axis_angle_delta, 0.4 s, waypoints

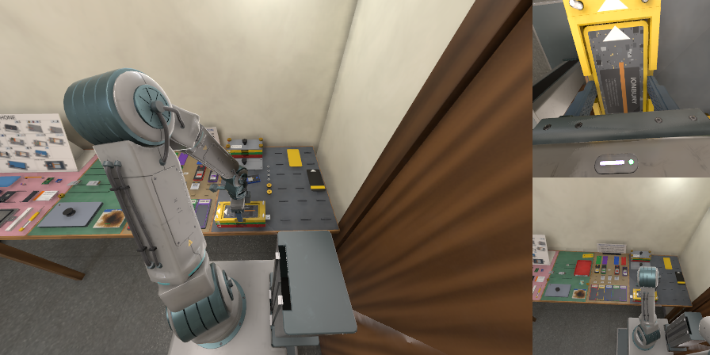R 19 -335 60, 0 0 -100, -1 -100 0, 72. Base. Head -91 47. Camera -78 71 703, -1 -68 -74, -100 2 0

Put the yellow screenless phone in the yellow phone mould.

rotation: -0.44 -0.50 -0.75 0.2; gripper: 8.7
base: 0.0 0.0 0.0
head: 0.1 0.0
